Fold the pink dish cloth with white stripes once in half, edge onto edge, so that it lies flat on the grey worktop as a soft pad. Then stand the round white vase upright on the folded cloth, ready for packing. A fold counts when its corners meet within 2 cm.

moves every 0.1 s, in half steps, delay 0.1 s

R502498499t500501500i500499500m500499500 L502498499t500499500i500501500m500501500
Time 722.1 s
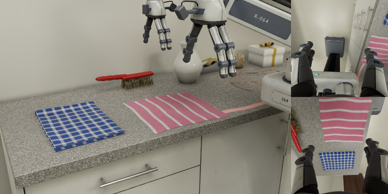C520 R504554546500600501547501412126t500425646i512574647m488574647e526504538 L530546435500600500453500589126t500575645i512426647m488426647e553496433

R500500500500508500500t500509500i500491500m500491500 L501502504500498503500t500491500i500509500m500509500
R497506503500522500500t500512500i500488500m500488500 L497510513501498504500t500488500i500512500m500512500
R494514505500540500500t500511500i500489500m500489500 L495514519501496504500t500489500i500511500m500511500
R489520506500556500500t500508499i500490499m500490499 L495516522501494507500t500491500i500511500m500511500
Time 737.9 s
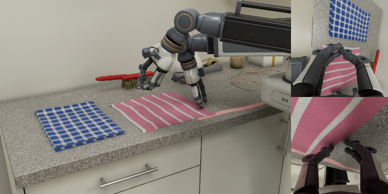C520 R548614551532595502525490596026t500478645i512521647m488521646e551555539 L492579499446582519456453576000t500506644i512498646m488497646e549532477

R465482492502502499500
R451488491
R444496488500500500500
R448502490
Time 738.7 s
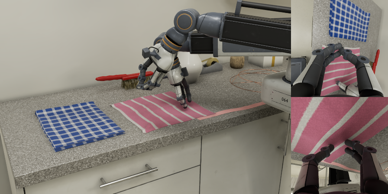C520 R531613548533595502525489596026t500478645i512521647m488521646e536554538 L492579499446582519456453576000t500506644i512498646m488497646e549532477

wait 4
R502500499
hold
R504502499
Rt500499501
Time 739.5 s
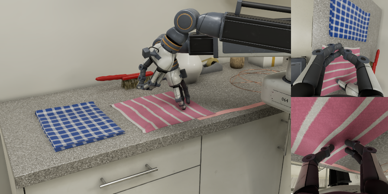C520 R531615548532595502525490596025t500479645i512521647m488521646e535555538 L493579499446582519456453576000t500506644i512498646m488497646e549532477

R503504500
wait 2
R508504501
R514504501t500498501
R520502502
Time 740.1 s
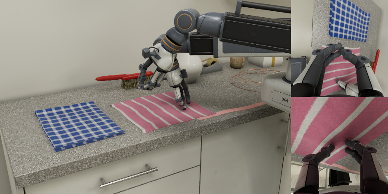C520 R531615548532595501525490596025t500479645i512521647m488521646e535555538 L492579499446582519456453576000t500506644i512498646m488497646e549532477

R523500502t500497502
R524500504
R527500504
R528500503
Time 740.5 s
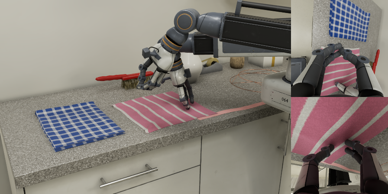C520 R535614549532595501525490596026t500478646i512521647m488521646e539555538 L493579499446582519456453576000t500506644i512498646m488497646e549532477

R528498503
R527498504
R527498504t500499500
R525498503
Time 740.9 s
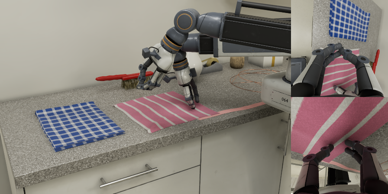C520 R540614550532595502525490596027t500477647i512521647m488521646e544555539 L492579499446582519456453576000t500506644i512498646m488497646e549532477

R525498503t500500499
R523496502
R518496501t500501499
R511498501
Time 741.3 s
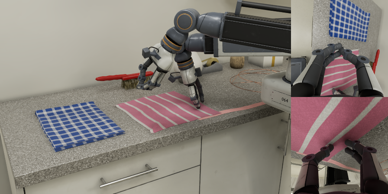C520 R545614550532595502525490596027t500477646i512521647m488521646e548555539 L492579499446582519456453576000t500506644i512498646m488497646e549532477

Rt500501500
R502498499
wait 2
R502498499
R504500499
R504502499
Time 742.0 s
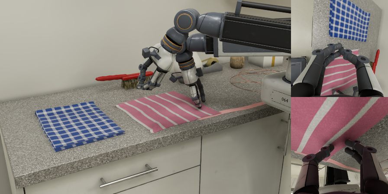C520 R546614550532595502525489596026t500478646i512521647m488521646e549555539 L492579499446582519456453576000t500506644i512498646m488497646e549532477

R504504499
hold
R503502500t500504500i500496500m500496500
Ri500495500 L503498500
Rt500504500i500495500m500496500
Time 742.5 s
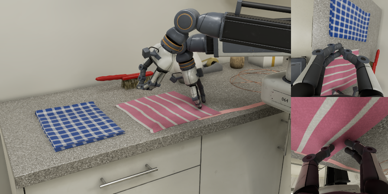C520 R546615550532595501525490596023t500479645i512520647m488520646e550555539 L493579499446582519456453576000t500506644i512498646m488497646e549532477

Rt500504500i500495500m500495500
Rt500504500i500495500
Rt500504500i500495500m500496500
Rt500504500i500494500m500495500
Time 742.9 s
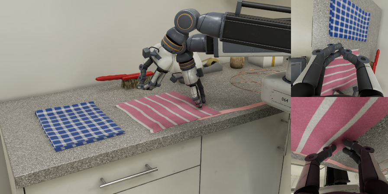C520 R546615551532595502525489596014t500484645i512517647m488515646e550555539 L493579499446582519456453576000t500506644i512498646m488497646e549532477

Rt500504500
Rt500504500i500494499m500495500
Rt500504500i500493499m500495500
Rt500504500m500495500
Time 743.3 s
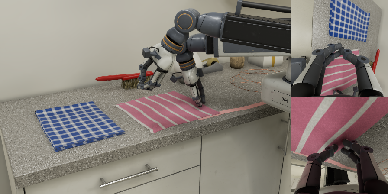C520 R546615551532595503525489596006t500489645i512515647m488510647e550555539 L493579499446582519456453576000t500506644i512498646m488497646e549532477

Rt500504500m500495500
Rt500504500i500494499m500495500
Rt500504500i500494499m500495500
Rt500504500m500495500
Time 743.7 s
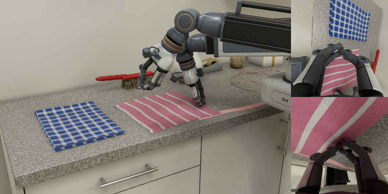C520 R546615551532595503525489596000t500494645i512513647m488504647e550555539 L493579499446582519456453576000t500506644i512498646m488497646e549532477

Rt500505500i500499499
Rt500502499i500497499m500497499
Rt500505497i500494498m500494497
Rt500506497i500493499m500493497
R502502496497500500500
R504498499494502499500t500505498
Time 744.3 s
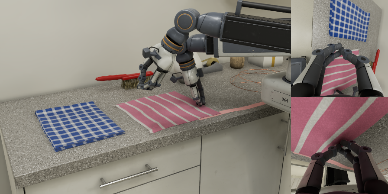C520 R546615551532595502525489596000t500496645i512510646m488503647e550555539 L493579499446582519456453576000t500506644i512498646m488497646e549532477

R508494501489502499500
R519492505482504499500i500498499
R529492507477506498500t500505498i500498499
R533494509477506498500
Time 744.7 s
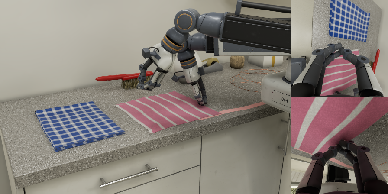C520 R549614551533594492528499596000t500496645i512507646m488503648e551555543 L493579499446582519456453576000t500506644i512498646m488497646e549532477

R532496508480506498500
R526496507486504499500t500502499i500501500m500498498
R518496503490502498500t500500499i500501501m500500499
R510498500
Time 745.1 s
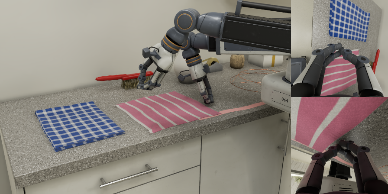C520 R555613553534592478531511594000t500496645i512507646m488504647e555556551 L493579499446582519456453576000t500506644i512498646m488497646e549532477

R504498499497500500500t500502499m500498498
Ri500499499m500497498
Ri500499499
R499496498
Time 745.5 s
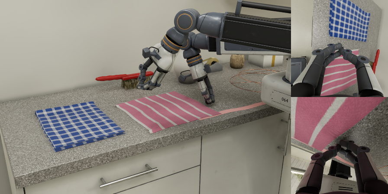C520 R556613553534591476531513594000t500496645i512508646m488504647e556556553 L493579499446582519456453576000t500506644i512498646m488497646e549532477

R490488498t500497500i500503501m500502500
R478482495503500500500t500488501i500509501m500511500
R457482491508500504500t500483501i500513501m500512500
R443484487512498506500t500485500m500515500
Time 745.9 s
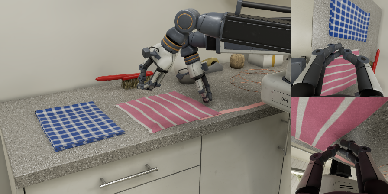C520 R553612553534591477531512594000t500493645i512510646m488506646e554554552 L493579499446582519456453576000t500506644i512498646m488497646e549532477

R436492488518496509500m500510500
R435498486520496509500
R435500486522496511500
R435502486522496511500
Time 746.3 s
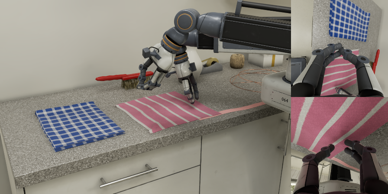C520 R537610550529595491528500596025t500478645i512520647m488520646e544552545 L493579499446582519456453576000t500506644i512498646m488497646e549532477

R446506487516498507500
R458510490509498505500
R472512494505500503500
R482512497
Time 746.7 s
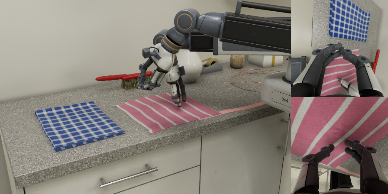C520 R526612548524597502527491596025t500478645i512521647m488521646e536552538 L493579499446582519456453576000t500506644i512498646m488497646e549532477

R490508498
R495504497
R497502497
hold
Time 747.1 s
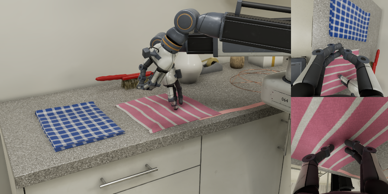C520 R523615548524597502527491596025t500478645i512521647m488521646e533554538 L493579499446582519456453576000t500506644i512498646m488497646e549532477

hold
R503498500t500499501
R503500500
R503502500
R504504499
hold
R508504501t500498501
R515504503
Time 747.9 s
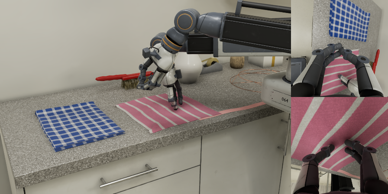C520 R523615548523597502527491596025t500479645i512521647m488521646e533554538 L493579499446582519456453576000t500506644i512498646m488497646e549532477

R520504502
R520502502
R518502503
R518502503t500498501
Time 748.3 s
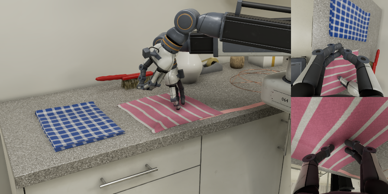C520 R526615548523597502528492596025t500478645i512521647m488521646e535554538 L493579499446582519456453576000t500506644i512498646m488497646e549532477

R519502505t500498501
R521502504
R520502502t500498501
R518502503
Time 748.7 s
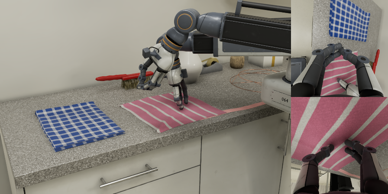C520 R529615549523597502527492596026t500478646i512521647m488521646e539554539 L493579499446582519456453576000t500506644i512498646m488497646e549532477

R518502503
R518502503
R520502502
R520502502
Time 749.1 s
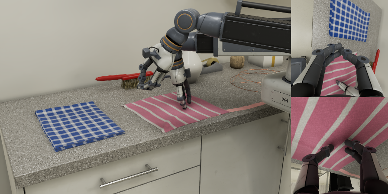C520 R532615550523597502528492596026t500477646i512521647m488521646e542554539 L493579499446582519456453576000t500506644i512498646m488497646e549532477

R518502503
R518502503t500499501
R518502503
R520502502
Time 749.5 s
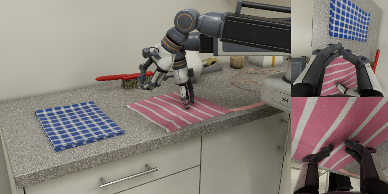C520 R535615550523597502527492596027t500477646i512521647m488521646e545554539 L493579499446582519456453576000t500506644i512498646m488497646e549532477

R520502502t500501500
R518502503
R518502503
R518500503
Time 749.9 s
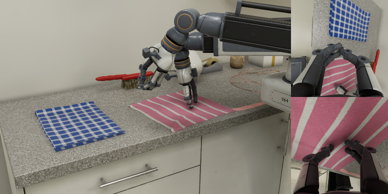C520 R539615551523597502528492596026t500478646i512521647m488521646e548554539 L493579499446582519456453576000t500506644i512498646m488497646e549532477

R514500501
hold
Rt500499500
hold
R503500500 L502498499500502500500
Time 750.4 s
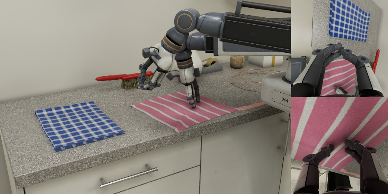C520 R541615551524597502527491596025t500478646i512521647m488521646e549554539 L493579499446582519456453576000t500506644i512498646m488497646e549532477

R503492500 L507500499493512498500t500503500i500496500m500496500
R500484500 L513506500485524497500t500510501i500487501m500488501
R492478499500498500500 L518510501475540497500t500515501i500484501m500488500
R482474499 L524512501468550498500t500513501i500484501m500485501
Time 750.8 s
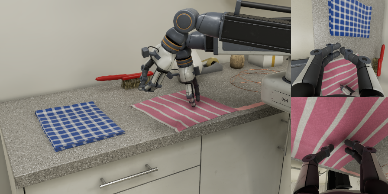C520 R540613552524597502527491596026t500478646i512521647m488521646e549553539 L494580499450584519466460585003t500511645i512492646m488492646e548532477

R470470501498498501500 L525514503466556496500
R460470502498498504500 L525516503467556494500
R449476500499496506500 L525516503469558494500
R442482501499496506500 L525514503469560494500
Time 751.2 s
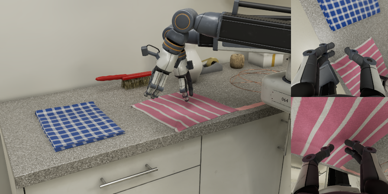C520 R533607552522598502526492596026t500478646i512521647m488521646e544548541 L500584500460590516504484599025t500522646i512479647m488480647e547532479

R437484502499496508500 L525514503472560494500
R437486502498496510500 L525514503474560493500
R437486502498496510500 L525514503475560492500
R437486502499496511500 L525514503478560492500
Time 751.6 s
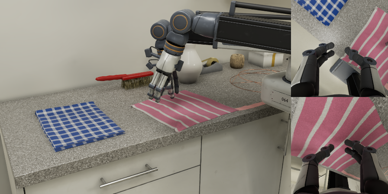C520 R518604553517599501523495597026t500478646i512521647m488521646e533545542 L505588500471595512548503588026t500522646i512479647m488479647e546533482

R436486500499496511500 L525514503480562491500
R438484499498496510500 L525514503481564490500
R437486502499498508500 L525516503482564491500
R440486502500498510500 L525516503484562490500
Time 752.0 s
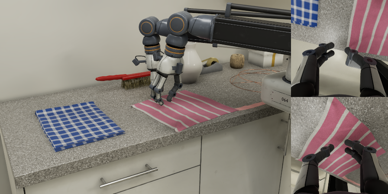C520 R504601553509600500520498598026t500478646i512521647m488521646e523543543 L510592501483598509583510555026t500522646i512479647m488479647e544534484

R444486501500496510500 L525514503486562489500
R449488500499496508500 L525514503487562487500
R457490501498498507500 L524514501490560488500
R464490501499498506500 L521512501491552489500
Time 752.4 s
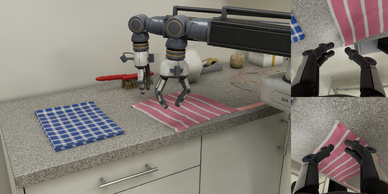C520 R491599554504600500518499598026t500478646i512521647m488521646e514541545 L516596502494600504599506511026t500522646i512479647m488479647e543537488

R469490500502498506500 L517508502494540492500
R476492499501498504500 L513504503496528495500
R489494499 L507500499497516497500
L504498499
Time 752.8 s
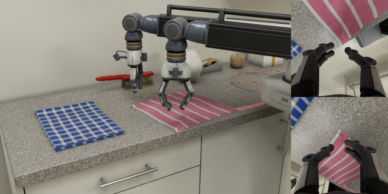C520 R485598554501600500517500599026t500478646i512521647m488521646e509539545 L519598502500600500599500483026t500522646i512479647m488479647e542539490

R502496499
hold
R503500500 L502500499
R504514502501496502500 L504516502
R504532505501492502500 L508534507500498500500
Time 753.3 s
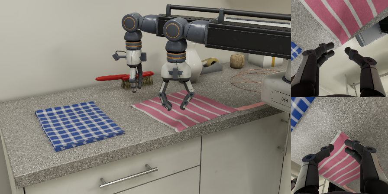C520 R484598554500600500517500599026t500478646i512521647m488521646e508539545 L519598502500600500598500482026t500522646i512479647m488479647e542539490

R502550506500488500500 L513550510501496502500
R503558507500486500500 L513558510501496502500
R504548505500490503500 L511550507
R503532500 L505536503
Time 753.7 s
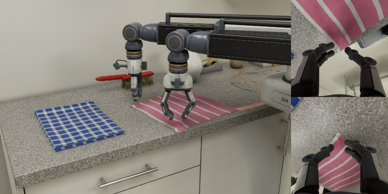C520 R485609556500600501509499600026t500478646i512521647m488521646e508548546 L521608504500600500599500484026t500522646i512479647m488479647e544548492

R502518499500498500500 L503522500
R502510499 L502512499
hold
hold
